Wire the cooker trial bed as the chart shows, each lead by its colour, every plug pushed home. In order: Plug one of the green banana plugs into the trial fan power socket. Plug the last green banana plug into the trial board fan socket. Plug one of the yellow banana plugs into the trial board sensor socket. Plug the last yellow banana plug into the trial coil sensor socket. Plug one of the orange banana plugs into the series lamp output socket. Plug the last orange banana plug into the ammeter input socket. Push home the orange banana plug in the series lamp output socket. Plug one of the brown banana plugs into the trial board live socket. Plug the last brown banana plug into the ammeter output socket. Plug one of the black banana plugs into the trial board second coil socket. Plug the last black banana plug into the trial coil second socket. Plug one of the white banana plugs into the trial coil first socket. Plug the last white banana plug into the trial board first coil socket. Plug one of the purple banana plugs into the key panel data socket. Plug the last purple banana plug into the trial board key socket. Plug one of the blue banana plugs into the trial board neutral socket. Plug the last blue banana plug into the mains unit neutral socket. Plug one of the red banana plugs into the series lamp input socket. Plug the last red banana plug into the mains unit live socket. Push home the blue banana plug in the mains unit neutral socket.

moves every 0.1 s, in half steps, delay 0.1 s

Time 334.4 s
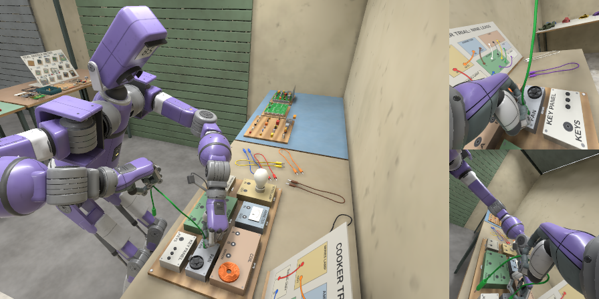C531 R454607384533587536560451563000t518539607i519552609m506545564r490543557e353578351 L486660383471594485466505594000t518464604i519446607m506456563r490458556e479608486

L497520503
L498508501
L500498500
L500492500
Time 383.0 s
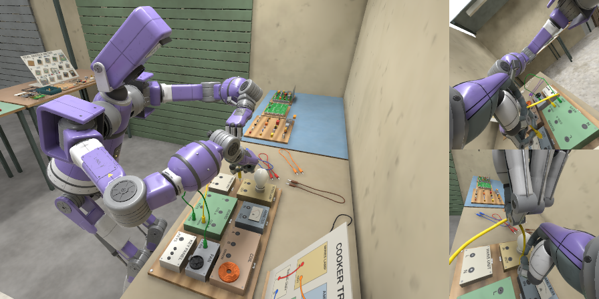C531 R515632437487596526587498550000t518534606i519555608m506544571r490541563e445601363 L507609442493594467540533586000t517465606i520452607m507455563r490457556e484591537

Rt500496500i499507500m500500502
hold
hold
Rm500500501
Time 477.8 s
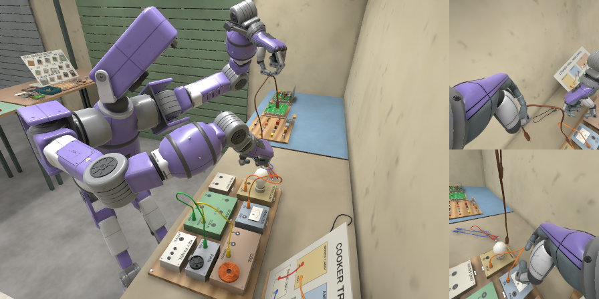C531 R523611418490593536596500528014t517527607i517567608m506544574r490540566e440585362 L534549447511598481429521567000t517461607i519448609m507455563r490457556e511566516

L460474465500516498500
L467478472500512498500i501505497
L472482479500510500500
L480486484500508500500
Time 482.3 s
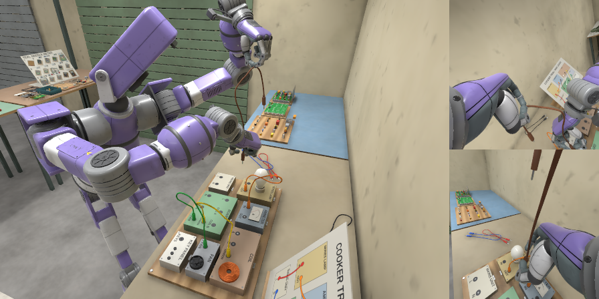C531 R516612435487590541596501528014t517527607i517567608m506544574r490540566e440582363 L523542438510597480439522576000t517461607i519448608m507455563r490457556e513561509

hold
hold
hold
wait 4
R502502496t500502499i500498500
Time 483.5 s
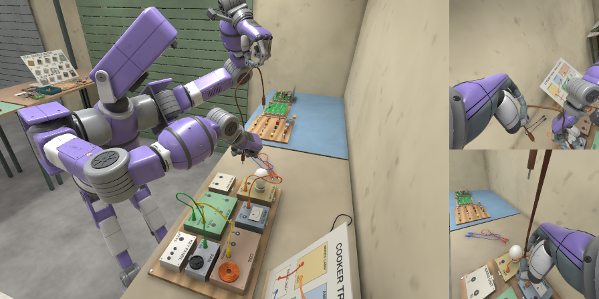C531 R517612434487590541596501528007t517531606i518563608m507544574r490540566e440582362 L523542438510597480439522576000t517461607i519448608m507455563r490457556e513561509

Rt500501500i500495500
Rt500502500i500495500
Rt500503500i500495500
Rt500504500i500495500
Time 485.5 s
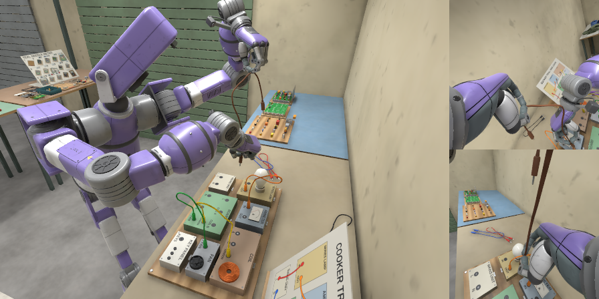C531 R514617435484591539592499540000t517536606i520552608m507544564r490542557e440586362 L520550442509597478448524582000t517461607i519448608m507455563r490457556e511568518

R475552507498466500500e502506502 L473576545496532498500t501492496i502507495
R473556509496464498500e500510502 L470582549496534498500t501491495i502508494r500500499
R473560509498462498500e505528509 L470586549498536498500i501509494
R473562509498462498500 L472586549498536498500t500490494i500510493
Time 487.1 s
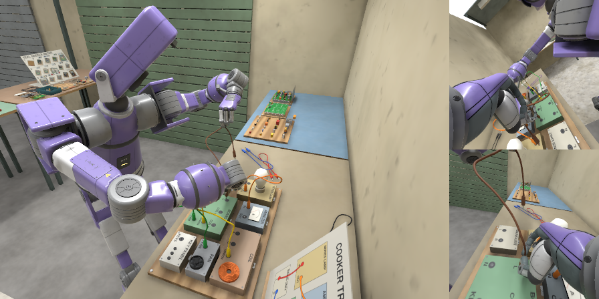C531 R503654437468592521556500583000t517536606i520552608m507545563r490542556e442605370 L500608474493594468526533591000t517461607i519448609m507455563r490457556e465607551

L500500500502500500500
Lr500500501
hold
hold
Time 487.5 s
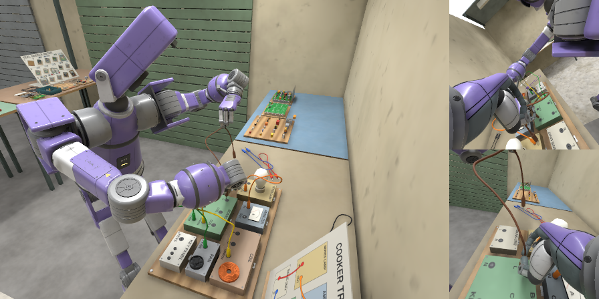C531 R503654437468592521556500583000t517536606i520552608m507545563r490542556e442605370 L500608475493595469526532591000t517461607i519448609m507455563r490457556e465607551

hold
R500502500500500496500
R500502500501500492500
R500502500499500492500
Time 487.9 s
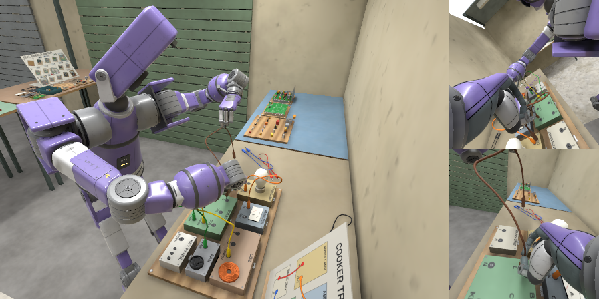C531 R503654438470593521556499583000t517536606i520552609m507545563r490542556e442605370 L500608475493595469526532591000t517461607i519448609m507455563r490457556e465607551

R500502500499500494500
R500502500500500496500
R500504500
R500506500
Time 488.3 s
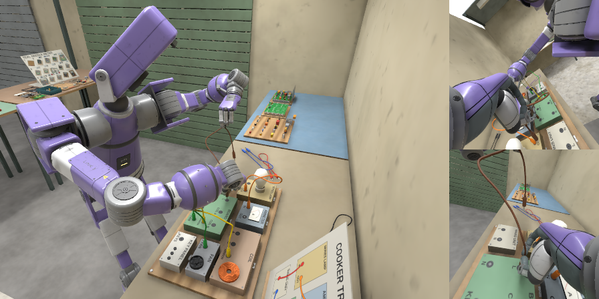C531 R503655437474594521556497583000t517536606i520552609m507545563r490542556e441606368 L500608475493595469526532591000t517461607i519448609m507455563r490457556e465607551

R500508500
R500506500
R500506500
hold
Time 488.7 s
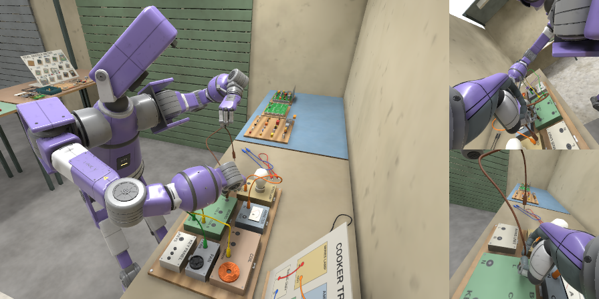C531 R503656437474594521556497583000t517536606i520552608m507545563r490542556e441607368 L500608475493595469526532591000t517461607i519448609m507455563r490457556e465607551

hold
hold
hold
hold
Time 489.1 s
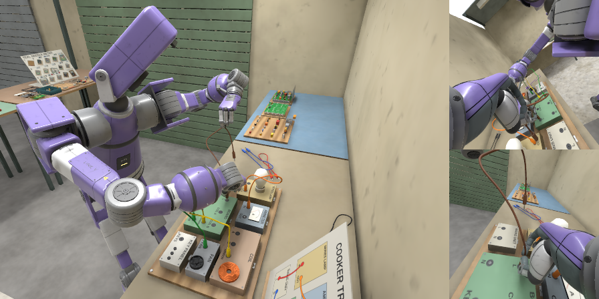C531 R503656437474594521556497583000t517536606i520552608m507545563r490542556e441607368 L500608475493595469526532591000t517461607i519448609m507455563r490457556e465607551

hold
R500508500
R500516500
R498522498
R496526498
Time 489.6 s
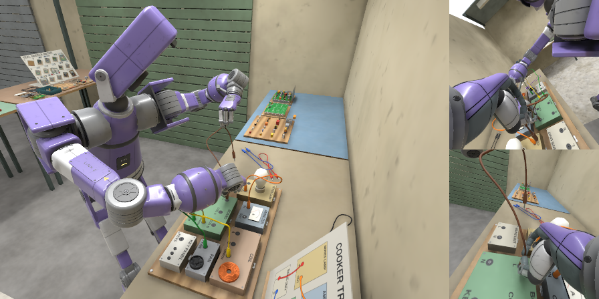C531 R503658437474594521556497583000t517536606i520552608m507545563r490542556e441608369 L500608475493595469526532591000t517461607i519448609m507455563r490457556e465607551

R496526498
R496530498
R494536495
R494534495
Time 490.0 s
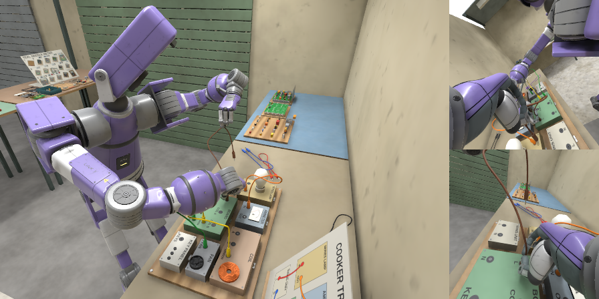C531 R503660437474594522556496582000t517536604i520553608m507545563r490542556e440610369 L499608475493595469526532591000t517461607i519448609m507455563r490457556e465607551

R494534495
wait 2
R496530498
R498520498
R500508498
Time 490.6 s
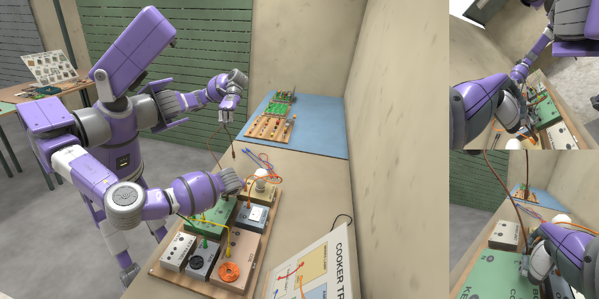C531 R503660437475594522556496582000t517536604i521554607m507545563r490542556e440610369 L499608475493595469526532591000t517461607i519448609m507455563r490457556e465607551

R502500500
R502494500e504488498
R502494500
hold
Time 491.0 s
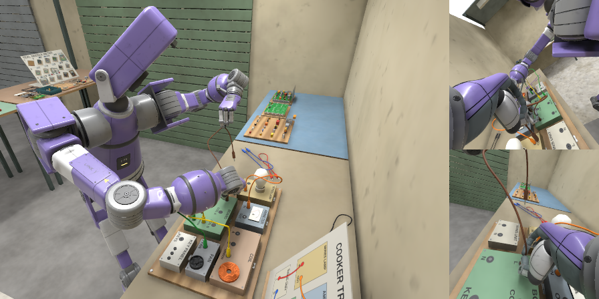C531 R503660437474594521556497583000t517536606i520553609m507545563r490542556e441608369 L500608475493595469526532591000t517461607i519448609m507455563r490457556e465607551

hold
hold
R502500500t502510495r500501500 L501496490500504500500
R502504500t502506497i500494495m500500502r500500502 L502492480500506498500
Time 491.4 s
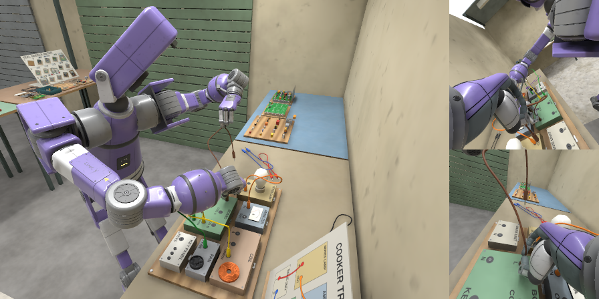C531 R503659437474594521556497583000t517536606i520552609m507545563r490542556e441609369 L500607474493595469527532591000t517461607i519448609m507455563r490457556e466607551

Rt501498500i499505498m500500506r500499505 L505488472500510496500
R502500498t501491502i498513499m499501508r500499505 L506484464500512496500
R513488491t500490502i498515499m500499508r500498507 L507478455498514496500
R522474484t500491502r500499505 L506476446498518496500
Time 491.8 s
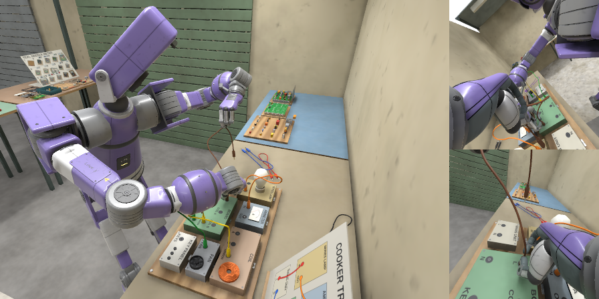C531 R504659437474594521556497583010t518529607i518563608m506545571r490541562e441608369 L501604466493595469536531588000t517461607i519448609m507455563r490457556e475602549

R522462486t500497499i499504500m500499503r500499504 L507472438499520494500
R517452488 L508468432501522494500
R516438486500504500500t500501499 L508468432501522494500
R519428478500508500500 L507470434499522494500i501506496
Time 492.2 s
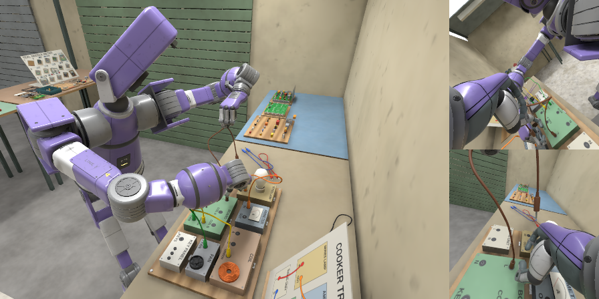C531 R508650434474594522557497582014t518526607i517568608m506544574r490540566e443605370 L502598454492595471549529582000t517461607i519448609m507455563r490457556e487595544

R529428461500518502500e500454484 L507472442499520494500t501494497
R536434446500530502500e495452477 L506476450501516494500t501493496i502508495
R533438443502534502500e487454470 L505480458498514496500i502507496r500500499
R524440448502536502500e484452468 L504484464498512496500t500495497i501505496
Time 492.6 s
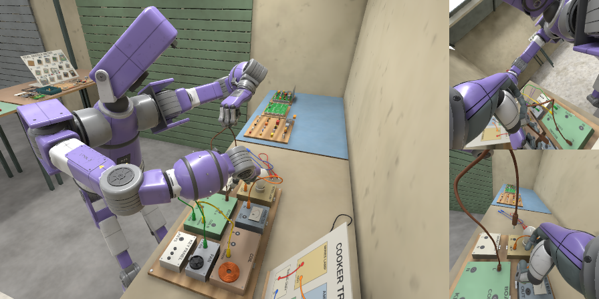C531 R514635425477594526570497572014t517527607i517568608m506544574r490540566e443595367 L503592442492596472561527574000t517461607i519448609m507455563r490457556e501585534

R512452461502536502500e476458465 L503490474500508498500t500495497
R503456470502538502500 L502490482500506498500r500500501
R495462475500538502500 L501496490i501505497
R488464481500538502500
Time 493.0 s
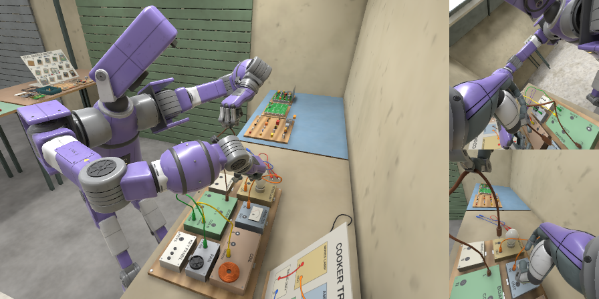C531 R517624417484593532587498549014t517527607i517568608m506544574r490540566e438586359 L504590437492596472566526570000t517461607i519448608m507455563r490457556e506580528

R483468486502536502500
R483470490502534502500
R485476492502532502500
R489480493502528502500
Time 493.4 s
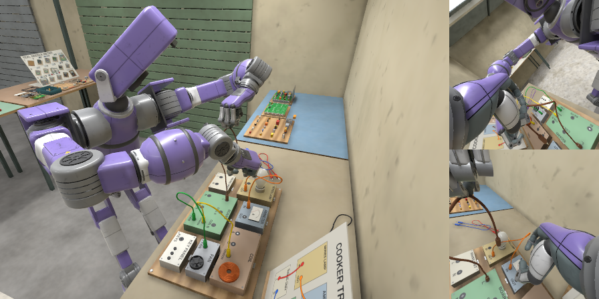C531 R514617414492593536597499524014t517527607i517568608m506544574r490540566e431576352 L504590436492596472566526570000t518461607i519448608m507455563r490457557e506580528

R493486495502520502500e487466494
R494488495500516502500
R496494498
hold
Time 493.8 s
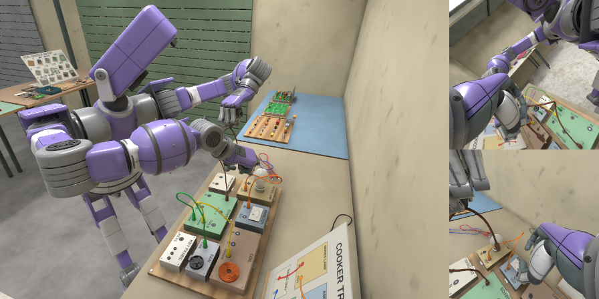C531 R512614413497593537599500510014t517527607i517568608m506544574r490540566e427569351 L504590436492596472566526570000t518461607i519448608m507455563r490457557e506580528

hold
hold
hold
hold
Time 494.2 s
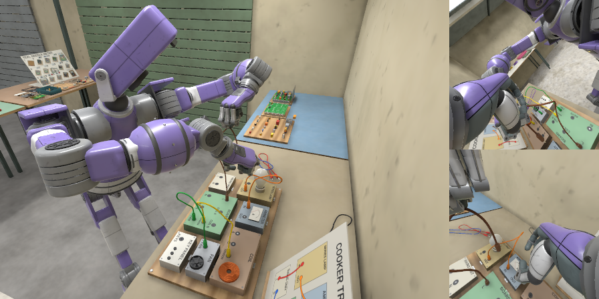C531 R512614413496593537600500510014t517527607i517568608m506544574r490540566e427569351 L504590436492596472566526570000t518461607i519448608m507455563r490457557e506580528

R502500516499500494500
R502500532496500485500
R501500544494500481500
R500502550494500481500
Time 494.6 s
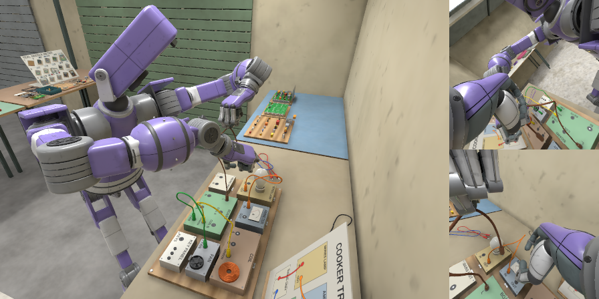C531 R513614417503594535599493510014t517527607i517568608m506544574r490540566e427567352 L504590436492596472566526570000t518461607i519448608m507455563r490457557e506580528

R498502550496500485500
R497502546
R495504542500500498500
R496502534e512494515
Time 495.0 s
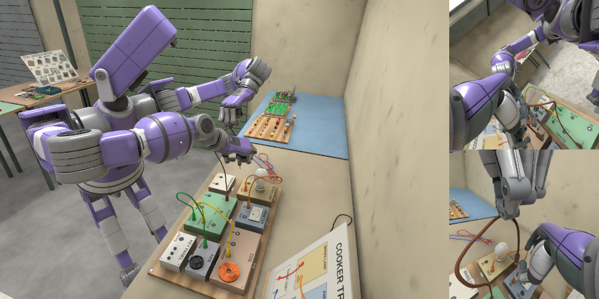C531 R513614428511594533598485510014t517527607i517568608m506544574r490540566e430565355 L504590436492596472566526570000t518461607i519448608m507455563r490457557e506580528

R498500518e507492511
R499500506
hold
hold
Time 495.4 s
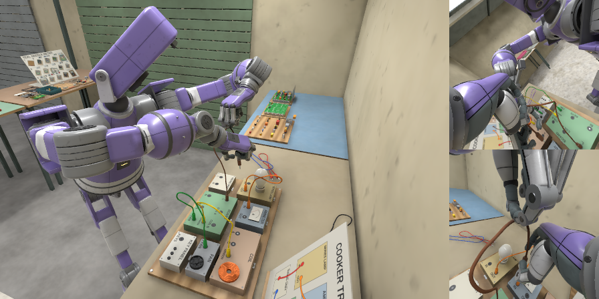C531 R513614431511594533598485510014t517527607i517568608m506544574r490540566e432564358 L504590436492596472566526570000t518461607i519448608m507455563r490457557e506580528

hold
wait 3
R502502496t500505500i500495500
R505504494
R502504496i500495500
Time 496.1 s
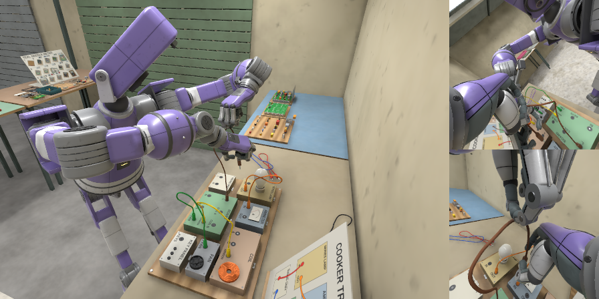C531 R513615431511594533598485510011t517529607i517565608m506544574r490540566e432564357 L504590436492596472566526570000t518461607i519448608m507455563r490457557e506580528

Ri501495500
Ri501495500
Rt500501500i501495500
Rt500503500i500495500
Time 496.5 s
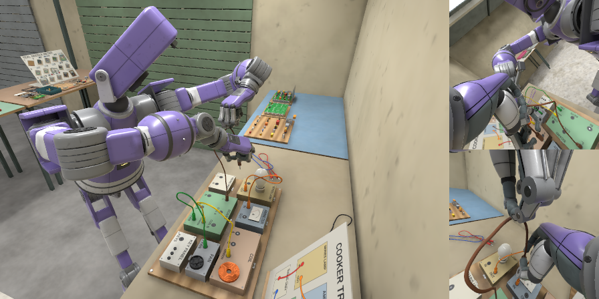C531 R513615430511594533598485510005t517532607i518560608m506544574r490540566e432565357 L504590436492596472566526570000t518461607i519448608m507455563r490457557e506580528

Rt500504500i500495500
Ri500495500
Rt500500499i500498499
Rt501504496i501495496m500500498r500500498
